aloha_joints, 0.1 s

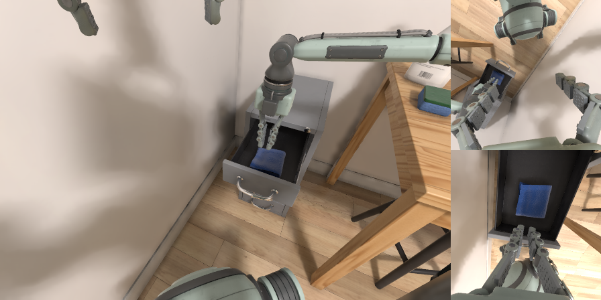R joints 94 61 -101 108 91 -82 -88, 504 -276 662, -2 2 -100, -71 -70 0, 11. L joints 145 14 -106 93 -37 89 -109, 406 -39 990, 0 0 -100, 0 100 0, 116. Torso joints 187. Camera 145 -27 1050, 67 -23 -71, -33 -94 0
[2.525, 0.236, -1.853, 1.617, -0.654, 1.557, -1.907, 1.00, 1.643, 1.068, -1.771, 1.886, 1.590, -1.430, -1.536, 0.10, 0.187]

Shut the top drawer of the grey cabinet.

[2.525, 0.237, -1.853, 1.618, -0.655, 1.556, -1.906, 1.00, 1.640, 1.070, -1.777, 2.079, 1.500, -1.437, -1.334, 0.00, 0.187]
